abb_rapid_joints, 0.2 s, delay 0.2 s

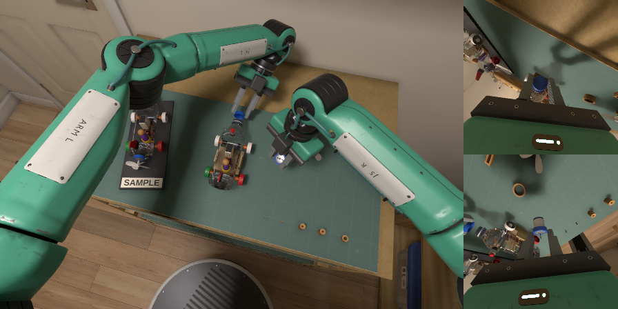R joints 79 4 -85 79 -89 91 -87, 544 109 125, -22 8 -97, -32 -95 -1, 27. L joints 81 22 -107 44 -65 114 -129, 630 277 68, -72 2 -69, 33 -87 -37, 29. Torso joints 701. Base. Camera 306 61 700, 29 24 -93, 58 -82 -3
T_ROB_R: MoveAbsJ [78.5,4.2,-85.0,78.9,-88.7,90.6,-87.2], vmax, fine, tool0;
T_ROB_R: g_MoveTo 27.4;
T_ROB_L: MoveAbsJ [81.4,22.0,-107.1,43.9,-65.1,113.7,-128.5], vmax, fine, tool0;
T_ROB_L: g_MoveTo 29.2;
Set_torso [701.5];
Set_base [0.0,0.0,0.0];

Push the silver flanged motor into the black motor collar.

T_ROB_R: MoveAbsJ [85.0,2.2,-91.7,98.6,-103.2,89.7,-79.0], vmax, fine, tool0;
T_ROB_R: g_MoveTo 0.0;
T_ROB_L: g_MoveTo 19.6;
Set_base [0.1,0.0,0.0];
